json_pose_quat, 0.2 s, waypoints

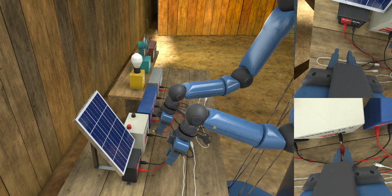R 577 5 75, 30 0 -95, 1 -100 0, 12. L 511 223 125, 35 0 -94, 1 -100 0, 28. Base. Camera 484 860 769, 15 -84 -51, -98 -17 -1
{"right": {"position": [0.577, 0.005, 0.075], "rotation": [0.000, -0.988, -0.003, -0.154], "gripper": 0.012}, "left": {"position": [0.511, 0.223, 0.125], "rotation": [0.000, 0.984, 0.004, 0.178], "gripper": 0.028}, "base": [0.000, 0.000, 0.000]}

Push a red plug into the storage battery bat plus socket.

{"right": {"position": [0.584, 0.033, 0.059], "rotation": [0.003, -0.988, -0.006, -0.153], "gripper": 0.000}, "left": {"position": [0.512, 0.224, 0.124], "rotation": [0.002, 0.985, 0.004, 0.174]}, "base": [-0.001, 0.000, 0.000]}
